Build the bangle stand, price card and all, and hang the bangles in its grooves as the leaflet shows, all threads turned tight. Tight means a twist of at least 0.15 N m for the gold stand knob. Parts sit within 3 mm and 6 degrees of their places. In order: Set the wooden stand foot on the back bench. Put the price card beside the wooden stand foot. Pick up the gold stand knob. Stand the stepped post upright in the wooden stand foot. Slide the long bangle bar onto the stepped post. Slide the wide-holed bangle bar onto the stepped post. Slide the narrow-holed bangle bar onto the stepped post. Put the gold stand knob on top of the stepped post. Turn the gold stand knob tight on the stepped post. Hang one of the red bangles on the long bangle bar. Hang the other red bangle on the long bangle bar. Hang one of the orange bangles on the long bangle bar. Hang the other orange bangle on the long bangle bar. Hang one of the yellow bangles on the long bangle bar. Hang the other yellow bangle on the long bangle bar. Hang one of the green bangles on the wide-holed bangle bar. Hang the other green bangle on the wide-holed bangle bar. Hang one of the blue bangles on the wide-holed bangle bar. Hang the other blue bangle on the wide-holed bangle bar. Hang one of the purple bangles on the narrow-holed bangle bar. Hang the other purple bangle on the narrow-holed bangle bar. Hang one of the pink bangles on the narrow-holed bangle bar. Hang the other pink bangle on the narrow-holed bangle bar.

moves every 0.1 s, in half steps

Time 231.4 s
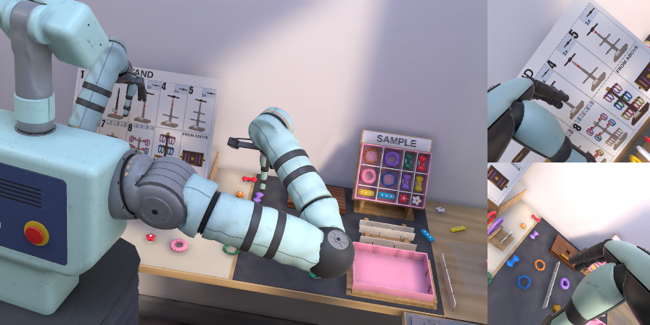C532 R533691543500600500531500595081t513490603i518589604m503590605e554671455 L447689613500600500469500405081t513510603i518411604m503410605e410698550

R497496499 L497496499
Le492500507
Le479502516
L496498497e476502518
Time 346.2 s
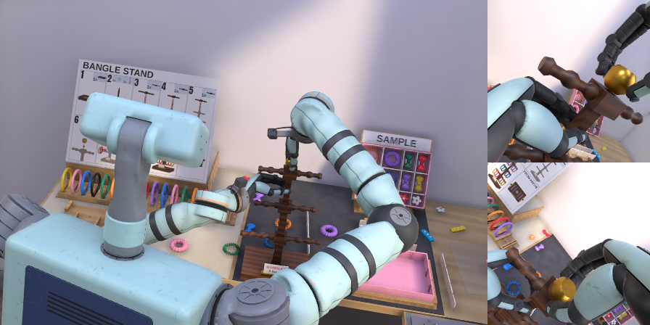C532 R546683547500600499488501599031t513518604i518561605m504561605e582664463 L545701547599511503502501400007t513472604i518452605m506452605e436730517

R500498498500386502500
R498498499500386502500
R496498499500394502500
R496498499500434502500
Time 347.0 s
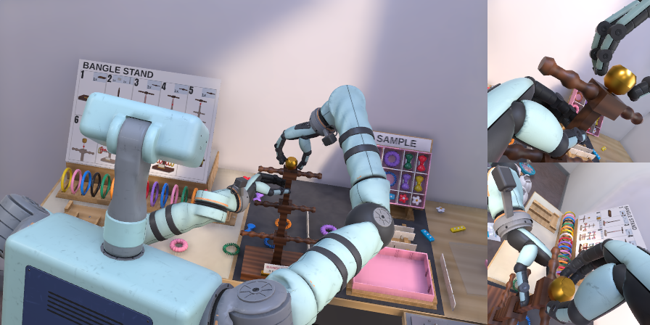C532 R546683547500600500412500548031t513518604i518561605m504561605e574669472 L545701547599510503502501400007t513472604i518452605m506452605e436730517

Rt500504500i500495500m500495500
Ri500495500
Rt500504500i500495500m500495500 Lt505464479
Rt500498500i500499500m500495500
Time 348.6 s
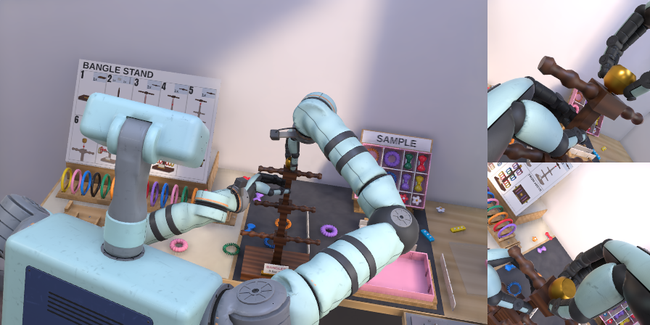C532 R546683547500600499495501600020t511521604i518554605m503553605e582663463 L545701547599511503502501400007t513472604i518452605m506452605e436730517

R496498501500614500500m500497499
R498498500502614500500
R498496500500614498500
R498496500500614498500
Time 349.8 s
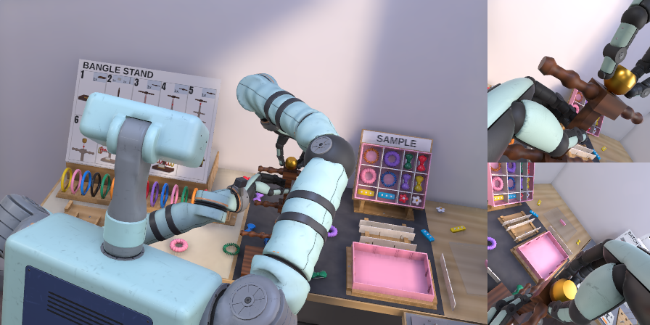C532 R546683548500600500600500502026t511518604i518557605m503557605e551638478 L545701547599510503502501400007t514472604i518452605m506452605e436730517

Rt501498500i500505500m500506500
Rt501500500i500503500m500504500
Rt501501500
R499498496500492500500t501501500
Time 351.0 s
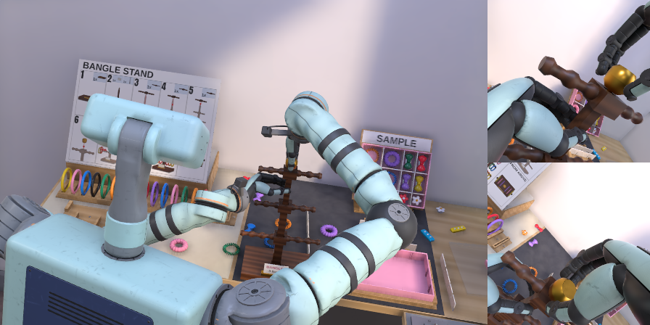C532 R546683547501600499499501600031t513518604i518561605m503561605e581661464 L545701547599511503502501400007t514472604i518452605m506452605e436731517

R499498496500386502500
R500498498500386502500
R498498500499386502500
R498498500500394502500t500502500i500497500m501497500
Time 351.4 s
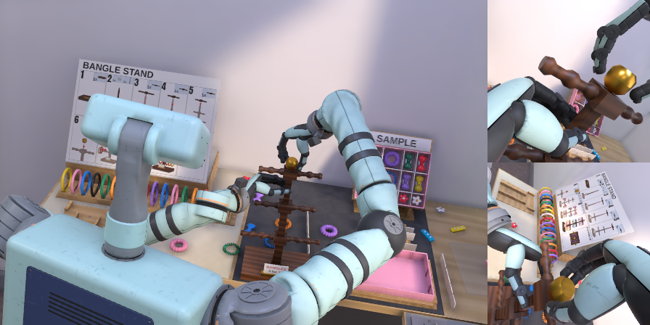C532 R546683547500600500423500564031t513518604i518561605m503561605e579670468 L545701547599511503502501400007t514472604i518452605m506452605e436731517

R496498499500434502500t500504500i500495500m501495500
R495498497500476500500t500504500i500495500m500495500
Rt500504500i500494500m500495500
Rt500499500i500494500m500495500
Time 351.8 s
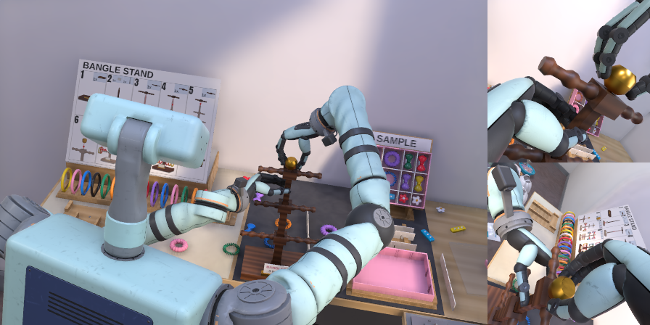C532 R546683547500600500412500548023t513520605i518556606m504555605e575670473 L545701547599510503502501400007t514472604i518452605m506452605e436731517

Ri499500500m500495500
Rt500501500i499498499m500499500
Rt501509498i499494498m500500499
Rt501515497i500490498m500498499
Rt501513497i500490498m500497499
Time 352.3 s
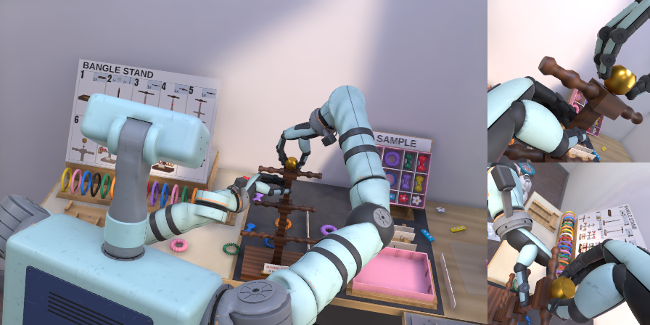C532 R546683547500600500412500548021t513521604i518555606m503554605e575670473 L545701547599510503502501400007t514472604i518452605m506452605e436731517

R500496498500508500500i500490497
R500496498500548498500m500496499
R498496499500592498500t501512497i499490497
R497496497500612500500t502514496i499489496m500496498
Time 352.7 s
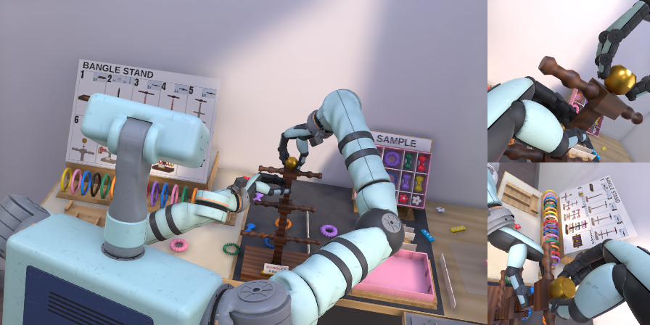C532 R546683547501600499435501576020t512521604i518554606m503553605e580669467 L545701547599510503502501400007t514472604i518452605m506452605e436731517

R497496497500614500500t502516496i499488496
R496496499502614500500e500458490
R496496501502614500500
R496496501500614500500
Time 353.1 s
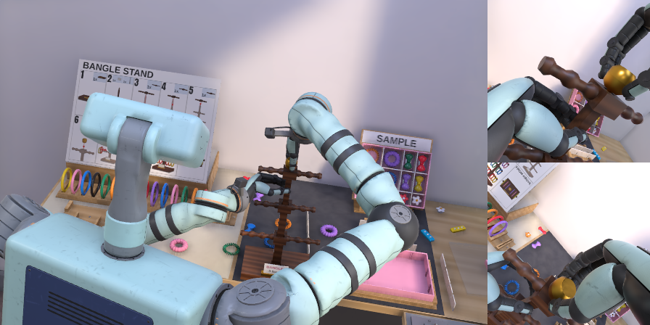C532 R546684547500600499516501599019t511521604i518554605m503553605e581659464 L545701547599511503502501400007t514472604i518452605m506452605e436730517

R498496500500614500500
R498496500501614498500t504516496
R498496500499614496500
R498496499499616496500
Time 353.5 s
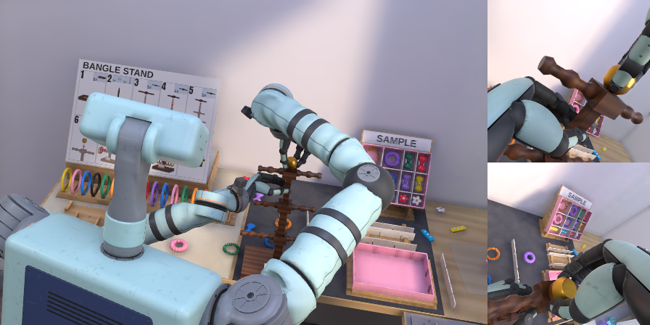C532 R546684547499600500586501552019t511521604i518554605m503553605e566645472 L545701547599510503503501400007t514472604i518452605m506452605e436730517

R498496499499608496500t504513497i499492498m500497499
R498494499501566498500t501504499i500497499m500499499
R500494498501522498500t500499500i500501500m500501500
Rt500499500i500501500m500501500
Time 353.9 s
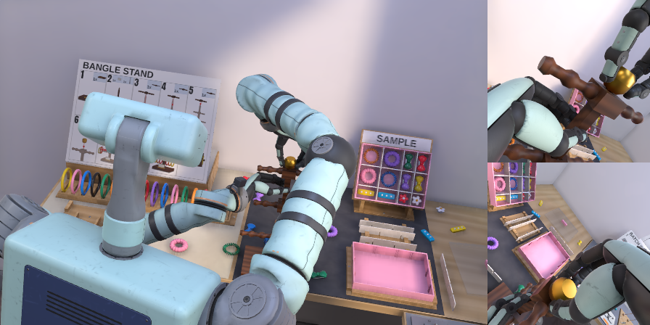C532 R546684548500600500600500503021t510521604i518554605m503554605e552638477 L544701548599510503503501400007t514472604i518452605m506452605e436730517

Rt501498500i500502500m500502500
Rt501498500i500502500m500502500
Rt501496500i500505500m500505500
Rt501498500m500505500
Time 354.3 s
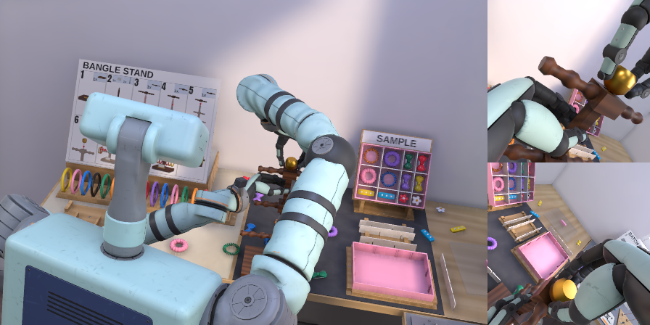C532 R546683547500600500600500503027t511518604i518558605m503557605e552638477 L545701547599510503502501400007t514472604i518452605m506452605e436730517

Rt501500500
Rt501501500
R500498498500492500500t501501500i499501500m501501500
R498498499498452500500
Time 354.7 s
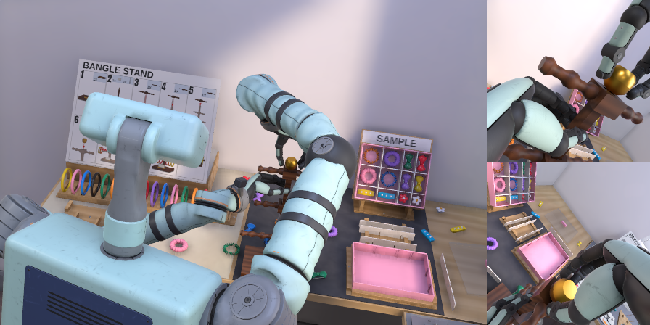C532 R546683548500600500600500505031t512517604i518561606m503561605e553638477 L545701547599510503502501400007t514472604i518452605m506452605e436730517

R497498497499410502500t501500500
R501498496500390502500
R503498495502386501500
R501498496502386501500
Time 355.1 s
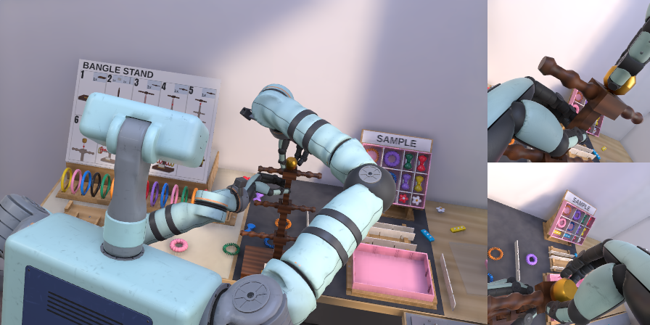C532 R546684547500600499568501573031t512518604i517561606m504561605e572649469 L545701547599511503502501400007t514472604i518452605m506452605e436730517

R500496498500386502500
R498496499500386500500
R500498498502386501500
R500498498500386502500e506566507
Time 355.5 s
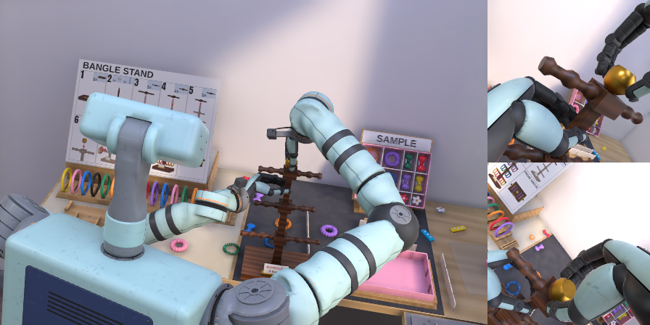C532 R546683547501600499488501599031t513518604i517561606m504561605e582663463 L545701547599511503502501400007t514472604i518452605m506452605e436730517

R500498498500386502500
R498500499499386502500
R498500499500394502500t500502500i500497500m500498500
R496498499502434501500t500505500i500494500m500496500
